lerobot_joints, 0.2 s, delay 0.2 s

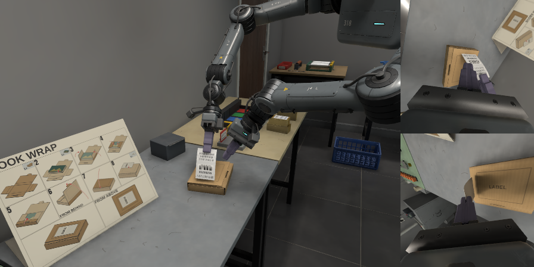R joints 79 29 -125 79 -14 4 -10, 568 -84 946, 26 52 -81, -37 -73 -58, 0. L joints 50 21 -83 89 -37 -51 9, 517 -12 953, 50 -21 -84, 78 -32 54, 0. Torso joints 601. Base. Camera 771 813 1392, -18 -91 -38, -98 21 -2
{"right_j1.pos": 78.9, "right_j2.pos": 28.6, "right_j3.pos": -124.6, "right_j4.pos": 79.1, "right_j5.pos": -14.3, "right_j6.pos": 4.0, "right_j7.pos": -10.3, "right_grip.pos": 0, "left_j1.pos": 49.5, "left_j2.pos": 21.4, "left_j3.pos": -82.5, "left_j4.pos": 89.2, "left_j5.pos": -37.4, "left_j6.pos": -51.4, "left_j7.pos": 9.1, "left_grip.pos": 0, "t1.pos": 600.9, "forward.pos": 0.0, "left.pos": 0.0, "turn_left.pos": 0.0}

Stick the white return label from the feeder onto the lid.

{"right_j1.pos": 77.2, "right_j2.pos": 31.2, "right_j3.pos": -125.5, "right_j4.pos": 79.7, "right_j5.pos": -12.3, "right_j6.pos": 4.1, "right_j7.pos": -12.5, "right_grip.pos": 0, "left_j1.pos": 49.5, "left_j2.pos": 21.4, "left_j3.pos": -82.5, "left_j4.pos": 89.2, "left_j5.pos": -37.4, "left_j6.pos": -51.4, "left_j7.pos": 9.1, "left_grip.pos": 0, "t1.pos": 600.9, "forward.pos": 0.2, "left.pos": -0.1, "turn_left.pos": 0.0}
